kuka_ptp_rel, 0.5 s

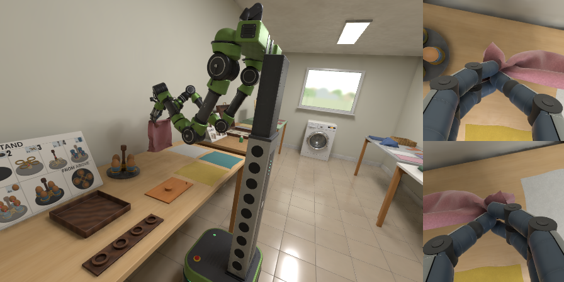R joints -9 17 117 35 -97 111, 595 -82 1129, 42 0 -91, -7 -100 -3, 0, tips 0 -6 145, 12 2 147, -12 3 147. L joints -7 16 118 37 -98 110, 593 104 1128, 42 0 -91, 9 -100 4, 0, tips 0 5 145, 12 -3 147, -12 -3 147. Torso joints 728. Base. Camera -323 1123 1381, 41 -87 -26, -89 -45 11

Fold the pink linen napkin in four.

R: PTP_REL {A1 1.06, A2 6.96, A3 -11.89, A4 0.39, A5 3.55, A6 -3.55}
L: PTP_REL {A1 0.86, A2 6.99, A3 -11.84, A4 0.22, A5 3.52, A6 -3.45}
